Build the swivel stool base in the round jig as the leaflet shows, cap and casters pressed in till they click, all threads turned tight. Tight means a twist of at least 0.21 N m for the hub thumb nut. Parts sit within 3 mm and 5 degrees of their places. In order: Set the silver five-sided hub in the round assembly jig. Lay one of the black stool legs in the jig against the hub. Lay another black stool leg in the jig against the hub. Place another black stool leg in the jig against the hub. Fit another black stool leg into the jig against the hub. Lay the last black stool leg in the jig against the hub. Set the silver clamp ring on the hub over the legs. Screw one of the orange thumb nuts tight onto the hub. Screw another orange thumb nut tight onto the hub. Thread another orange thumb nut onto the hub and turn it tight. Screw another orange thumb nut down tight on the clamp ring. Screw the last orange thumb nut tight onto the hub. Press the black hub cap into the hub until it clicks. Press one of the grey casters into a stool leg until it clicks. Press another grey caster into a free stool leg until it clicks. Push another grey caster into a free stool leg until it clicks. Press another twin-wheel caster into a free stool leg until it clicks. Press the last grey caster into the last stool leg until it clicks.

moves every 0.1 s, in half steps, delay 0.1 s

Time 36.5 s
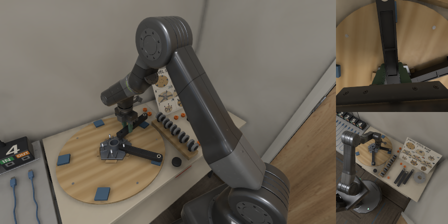C537 R462644396500600500583500445029e502520344

R504508499
R502508499
R502508499
R502508499
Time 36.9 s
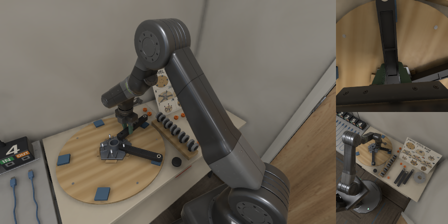C537 R462647396500600500583500445029e501521345

R502510499
R502510499
R502508499
R502508499
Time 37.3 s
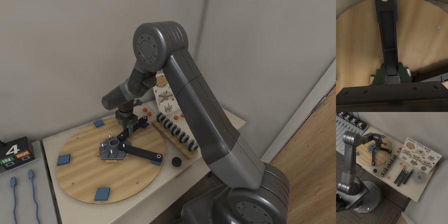C537 R462649396500600500583500445029e500522346

R502508499
R502508499
R502508499
R502510499
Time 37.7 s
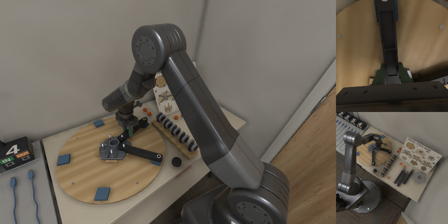C537 R462652396500600500583500445029e499524347

R502510499
R504508499
R504504499
hold
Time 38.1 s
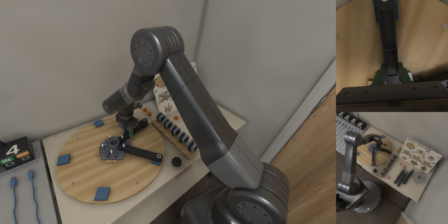C537 R462654396500600500583500445029e499525347

R502500499
hold
R502500499498500501510
R502500499498500501508
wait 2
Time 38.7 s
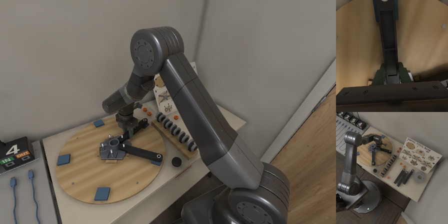C537 R462654396500600499583499445039e498525347

R502498499501500502500
R502486499
R502470499
R508452499500496500500
